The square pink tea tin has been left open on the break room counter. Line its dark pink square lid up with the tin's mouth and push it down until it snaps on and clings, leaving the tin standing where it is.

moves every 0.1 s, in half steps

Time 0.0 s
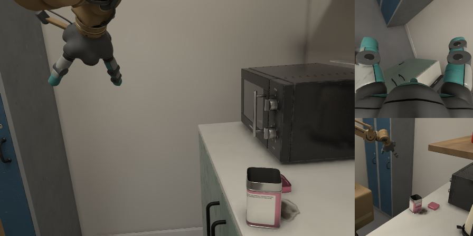C517 R448516410459566563567474570133t500420620i570540620m430540620e425444285

hold
R515504502497500497500t500504500i497498500m503498500
R537512503495500491500t500507500i494496500m506496500
R561524509491500484500t500510500i492495500m508495500
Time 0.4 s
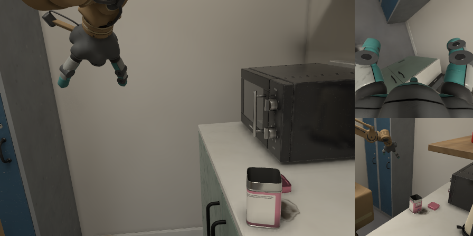C517 R454518410462569562565472571129t500425620i565537620m435537620e425444288

R583532510488502481500t500504501i498499501m502499501
R594538513485502477500t500508502i489494503m511494503
R596540513485502477500t500501499i499500499m501500499
R594542513485502477500t500501498
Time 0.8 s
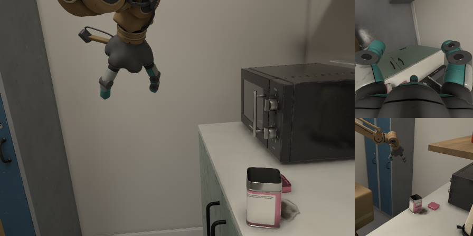C517 R474526413475580554561470573115t500431621i559534621m441534621e432442300

R593542511485502477500t500500499i502501498m498501498
R593544511487502477500t500503500i497498500m503498500
R593546511487502477500t500512501i486492501m514492501
R591548512487502477500t500500499i501500500m499500500
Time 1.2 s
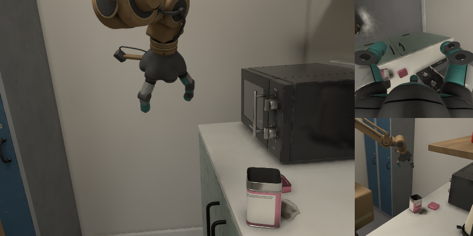C517 R494536415489588546557468576104t500437620i554531621m446531621e441443313

R591548512487502477500i503502499m497502499
R591548510487502479500t500494499
R589550511485502479500
R589552511485502477500
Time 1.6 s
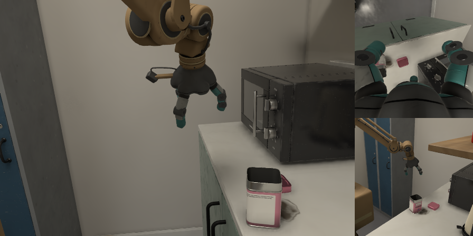C517 R512546417501592538553467578115t500432619i559534620m441534620e452446325

R589554511487502477500
R587554511487502477500
R587554511487502477500
R587556511487502477500
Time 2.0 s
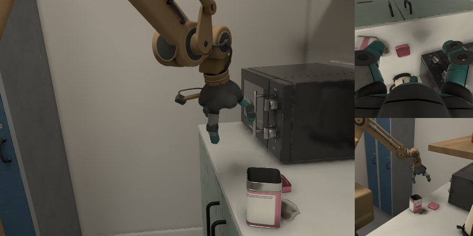C517 R531558420517594529548467581116t500431619i559534620m441534620e463453337

R585558510487502477500
R582560508484502476500
R582562508484502474500
R578564510483502472500
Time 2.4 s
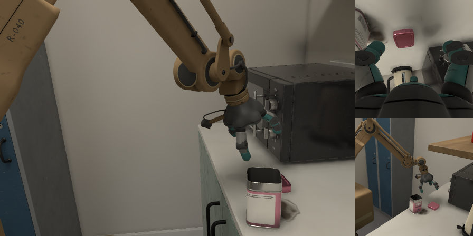C517 R552574422536592516542468585116t500431619i559534620m441534620e474464348

R573566507482502470500
R558558505483502472500
R537544503487502477500
R520528502490502482500
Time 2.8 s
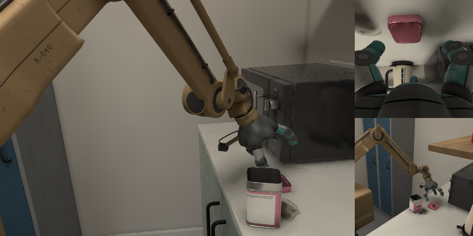C517 R563584422551586507538470588116t500431619i559534620m441534620e481476357

R510518499492502488500
R504510499496500493500
R502504499499500496500
R500500500
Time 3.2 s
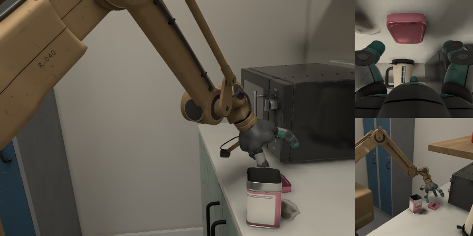C517 R564587422557582503536471589116t500431619i559534620m441534620e482479359

hold
R500500500
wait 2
R506512494
R517530487t500501501
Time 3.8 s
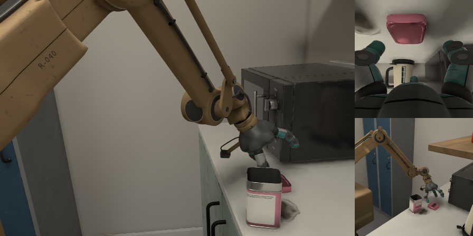C517 R565588422557582503537471589116t500431619i559534620m441534620e482480360

R523542485498500501500t500501500
R521546487t500505501i496497501m504498501
R515540493t500501500i499499500m501499500
R510528497t500504500i496498500m504498500
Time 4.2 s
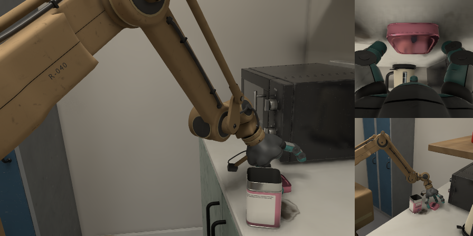C517 R569598419557582503537472589112t500434620i558533620m442533620e487486361

R504516499t500506499i495497499m505497499
Rt500509500i492495500m508495500
R502506499t500511500i490494500m509495500
Rt500511500i489494500m510494500
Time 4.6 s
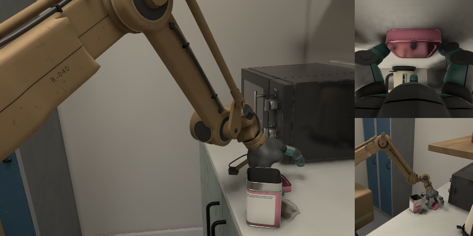C517 R570600419556583503537472589097t500442620i552530619m449529620e488488362

Rt500502500i497498500m502499500
Rt500508499i489493499m509495499
Rt500515497i479488496m517490496
R502488499t500519496i474485494m522488494
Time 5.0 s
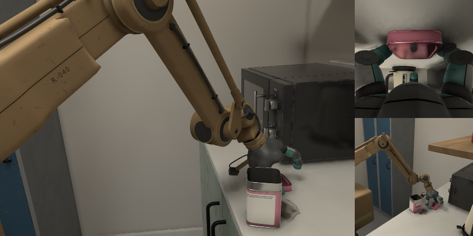C517 R570600419556583503537472589088t500445619i550529619m456525619e488488362

R499466498500502500500m516491495
R499438498501504498500t500522495i472484492m512493495
R499412498501506498500t500521496i474485493m504498499
R496400495501510498500t500519496i476486494m499501501
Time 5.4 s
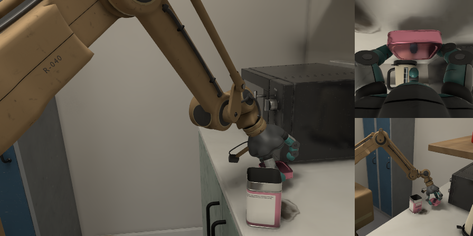C517 R570587419557582502539471587072t500446619i549528619m476514614e484480358

R492398488503510497500t500517497i478488496m495503503
R484406474503510495500t500515498i480489497m494504503
R471420454503512495500t500514498i481489497m494503502
R460438437503512495500t500513498i482490497
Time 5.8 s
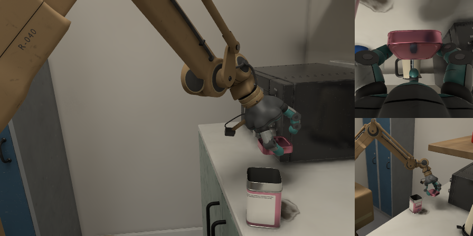C517 R566567413559581498545469583076t500446619i549529619m470517617e476466350

R454456424503512497500
R452470416503512497500t500514498i481489497m499500500
R448480413503512495500t500515498i480489497m501499500
R453488422501512498500i479488496m502499499
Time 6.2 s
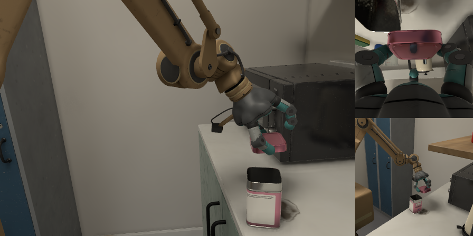C517 R555560396561579495551465578078t500446619i549529619m468518617e466455338

R462494436501512498500t500516498
R473498454501510498500
R480498468501510498500i479489496
R488500481
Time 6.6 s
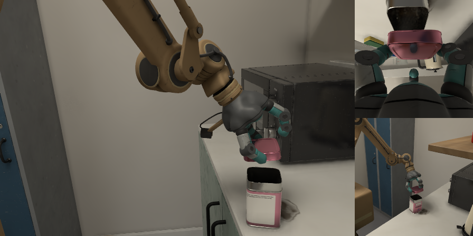C517 R549559385562578492556463574076t500446619i549529619m470517616e462451333

R495500491
hold
hold
R500502500500502500500
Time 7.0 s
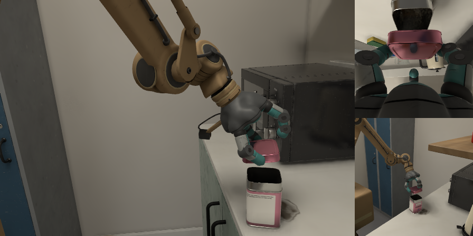C517 R548559384562578491557463573076t500446619i550529619m470517616e461451332

R504522493501504502500t500515498i479489497m499500501
R509540489504504505500i479489497
R508544491i479490496
R503540495i479489496
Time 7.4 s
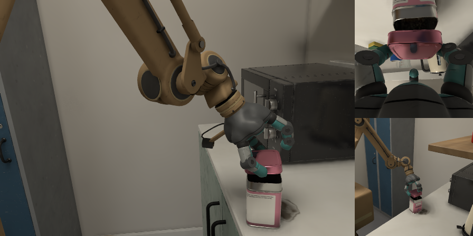C517 R550566382560579491560463571077t500446620i550529619m469518617e466454336

R499528498i479490496
R500518500i479490496
R500510500i479490496
R501506502i479490496
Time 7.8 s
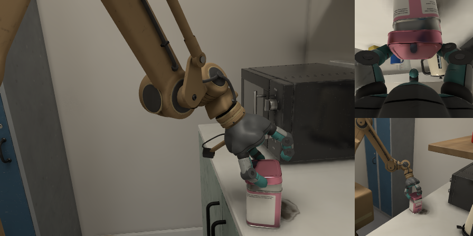C517 R550571382560579491560463571077t500446620i550529619m469518617e468456338

R505504503i479490496
R509502503i479490496
R507504504497500505500i479490496
R503508503493500511500i479490496
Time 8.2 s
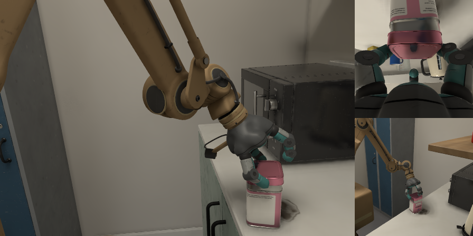C517 R551572382560580491560463571077t500446620i550529619m469518617e470457339

R502510501493500511500i479490496
R502512499493500511500i479490497
R500512500i480491497
Ri480491497
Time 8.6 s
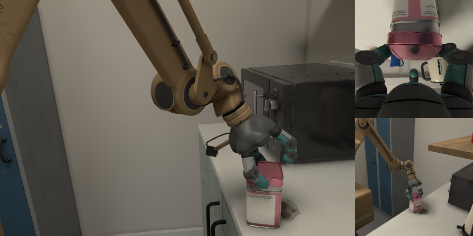C517 R551573383554584488563471572077t500446620i549528619m469518617e471458340

R502508499496500501500i480491497
Rt500516497i479490497
Ri479490497m501499500
R498504501i479490496m501499499
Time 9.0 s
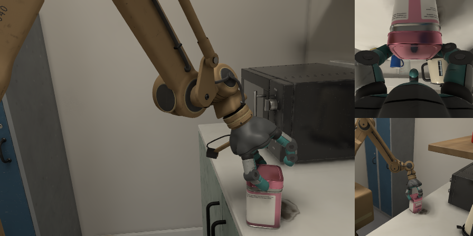C517 R551574383553584486563472573077t500446620i550529619m469518617e472459341

R500512500i479490496
R502514499t500515497i479490496
R503512497i479490496m499500500
R504516499t500513498i479491497
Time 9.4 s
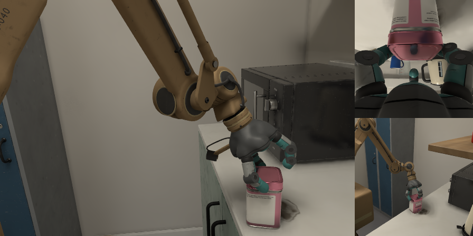C517 R551576383553584486563472573076t500447619i550529619m470517616e473460342

R506516498i479491497m498501501
Ri481489498m498501501
Rt500512499i482490498m497501501
Rt500511499
hold
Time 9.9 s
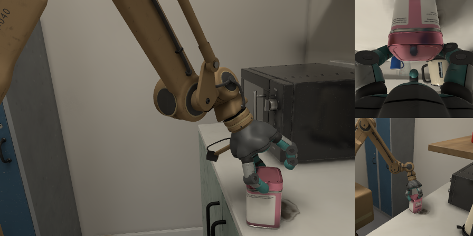C517 R551576383552584486563473572078t500448619i550529619m468518617e473460342

Rt500508499i487492499
R502508499t500503500i495497501m501500500
R502504499t500499500i500500501
R500500500m499500500
R500498500i499500500
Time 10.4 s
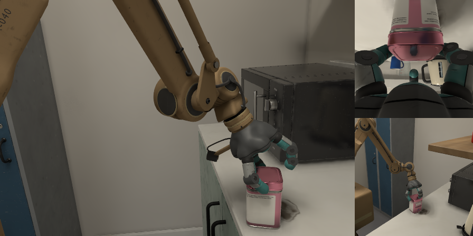C517 R551576383552584486563473573080t500446619i552530619m468519617e473460341

R500496500t500499500i500500499m498501500
R498492501t500497500i502501500m497502500
R488470502t500493500i505503500m491505501
R476448505t500489500i508505501m485509502
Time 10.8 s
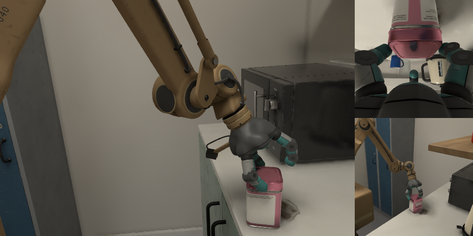C517 R550573383553584486563473573087t500442619i554531619m464521618e471458340

R459430508t500489501i508505501m480512502
R447422512t500490500i509505500m481511501
R445432513m485508500
R453452510t500497500i503502500
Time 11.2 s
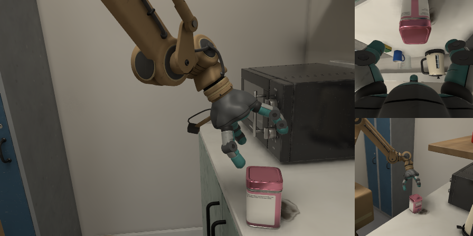C517 R540558385553584486563473573118t500430619i564537619m444532620e458450332

R475476506i500500501
Ri498499500
R500500500i497498500
hold
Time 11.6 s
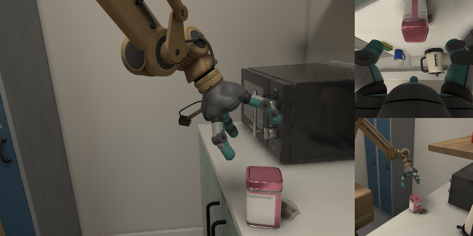C517 R537555386553584486563472573122t500429620i563536620m440535620e455448330

Ri498499500
hold
hold
hold
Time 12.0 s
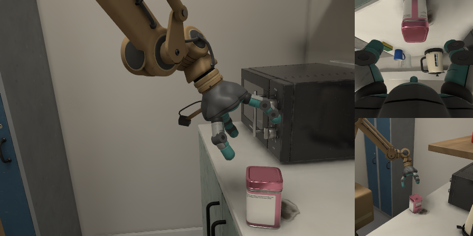C517 R537555386553584486563472573120t500429620i562536620m440535620e455448330

hold
hold
hold
hold
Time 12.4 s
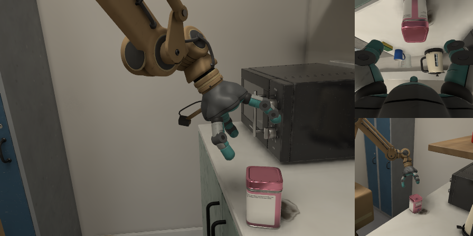C517 R537555386553584486563472573120t500429620i561535620m440535620e455448330

hold
hold
hold
hold
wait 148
done
